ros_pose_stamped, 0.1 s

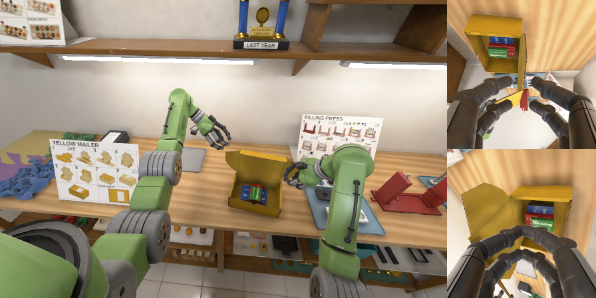R 583 -121 224, 40 36 -84, -92 11 -38, 0, tips 19 -4 146, 18 6 147, -18 5 146, -18 -5 146. L 679 167 263, 4 -69 -72, 100 6 0, 23, tips 18 20 146, 18 -20 147, -18 -20 146, -18 20 146. Base. Camera 116 22 741, 72 19 -67, 26 -97 0
right_pose: {position: {x: 0.5835, y: -0.1213, z: 0.2240}, orientation: {x: -0.666, y: 0.692, z: -0.010, w: 0.278}}
right_gripper: {position: 0.0000}
right_thumb: {thumb_x: 0.0185, thumb_y: -0.0041, thumb_z: 0.1463}
right_index: {index_x: 0.0184, index_y: 0.0062, index_z: 0.1466}
right_middle: {middle_x: -0.0184, middle_y: 0.0050, middle_z: 0.1460}
right_ring: {ring_x: -0.0184, ring_y: -0.0053, ring_z: 0.1462}
left_pose: {position: {x: 0.6791, y: 0.1673, z: 0.2628}, orientation: {x: 0.637, y: 0.674, z: -0.258, w: 0.270}}
left_gripper: {position: 0.0234}
left_thumb: {thumb_x: 0.0185, thumb_y: 0.0196, thumb_z: 0.1464}
left_index: {index_x: 0.0184, index_y: -0.0198, index_z: 0.1470}
left_middle: {middle_x: -0.0184, middle_y: -0.0201, middle_z: 0.1463}
left_ring: {ring_x: -0.0184, ring_y: 0.0196, ring_z: 0.1464}
base: {forward: 0.0000, left: 0.0000, turn_left: 0.000}

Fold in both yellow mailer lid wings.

right_pose: {position: {x: 0.6023, y: -0.1594, z: 0.2380}, orientation: {x: -0.661, y: 0.683, z: 0.091, w: 0.298}}
right_thumb: {thumb_x: 0.0185, thumb_y: 0.0049, thumb_z: 0.1413}
right_index: {index_x: 0.0184, index_y: -0.0088, index_z: 0.1391}
right_middle: {middle_x: -0.0184, middle_y: -0.0090, middle_z: 0.1391}
right_ring: {ring_x: -0.0184, ring_y: 0.0087, ring_z: 0.1392}
left_pose: {position: {x: 0.6790, y: 0.1674, z: 0.2629}, orientation: {x: 0.637, y: 0.674, z: -0.258, w: 0.270}}
left_gripper: {position: 0.0236}
left_thumb: {thumb_x: 0.0184, thumb_y: 0.0198, thumb_z: 0.1464}
left_index: {index_x: 0.0184, index_y: -0.0203, index_z: 0.1466}
left_middle: {middle_x: -0.0184, middle_y: -0.0205, middle_z: 0.1462}
left_ring: {ring_x: -0.0184, ring_y: 0.0199, ring_z: 0.1465}
